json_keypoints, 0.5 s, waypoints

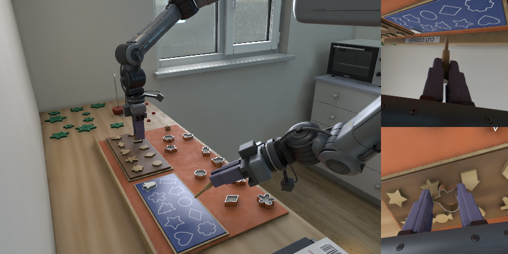R 447 -472 64, 0 0 -100, 10 100 0, 38. L 424 11 131, 64 -58 -50, 67 74 0, 11. Base. Camera 744 485 499, -44 -81 -39, -88 48 -3
{"right": {"points": [447.1, -472.3, 184.5, 444.2, -501.1, 64.5, 449.9, -443.3, 64.5]}, "left": {"points": [347.0, 81.1, 190.5, 434.6, 22.7, 130.9, 413.8, -0.2, 130.8]}, "base": [0.0, 0.0, 0.000]}

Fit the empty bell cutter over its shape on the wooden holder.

{"right": {"points": [440.7, -496.4, 174.1, 432.4, -518.7, 54.1, 449.1, -473.5, 54.2]}, "left": {"points": [348.9, 84.5, 190.5, 432.4, 21.3, 131.1, 418.9, 6.6, 131.1]}, "base": [-0.1, -0.2, 0.000]}
